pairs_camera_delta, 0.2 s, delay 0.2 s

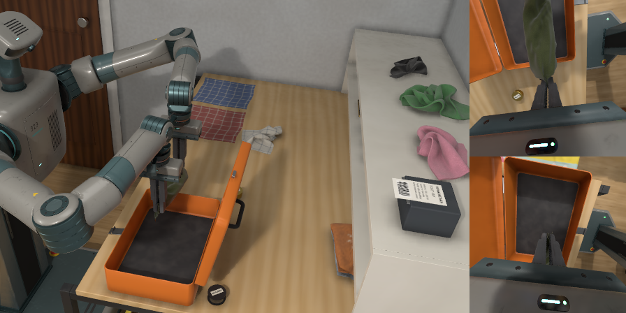R -217 145 1329, -6 82 57, -98 -15 11, 8. L -178 27 1492, -7 82 57, -98 -16 11, 5. Base. Camera 1068, 6 -82 -57

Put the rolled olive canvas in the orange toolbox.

R: position x=-13 y=+36 z=-35 rotation rx=+0.1 ry=+0.1 rz=+0.1 grip=-1 | L: position x=-14 y=+37 z=-34 rotation rx=-0.1 ry=+0.2 rz=-0.3 grip=-5 | base forward=+0 left=+0 turn_left=+0.0
